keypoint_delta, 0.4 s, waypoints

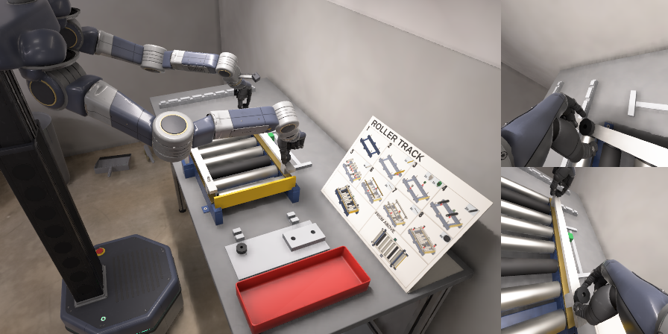R 110 663 913, 1 100 -1, 32 0 95, 15, tips 15 25 124, 15 66 125, 7 45 63, -10 43 56, -22 42 51. L -31 663 1269, -1 100 -1, -40 -1 -92, 32, tips 15 -14 124, 15 -79 125, 6 -43 74, -10 -40 66, -22 -39 59. Base. Camera 794, -1 61 79, 100 1 0

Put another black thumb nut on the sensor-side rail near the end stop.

R500499500498500494502501505t500495500i500504500r500500500l500500500 L500500500499501496502501505t500500500i500500500m500500500r500500500l500500500 B500500500
